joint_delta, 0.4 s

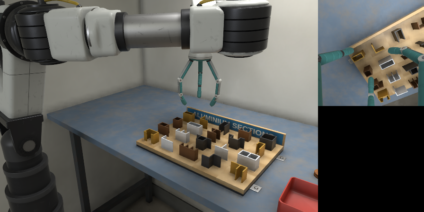R joints 98 58 -89 100 -88 93 8, 523 -251 916, 0 0 -100, -83 -56 0, 92, tips 0 -53 200, 46 26 199, -45 26 200. Torso joints 288. Base. Camera -178 -761 1217, 66 67 -35, 71 -71 -2

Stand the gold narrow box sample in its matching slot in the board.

R549563507496527551436551t500473500i523513500m477513500 T499 B500500500
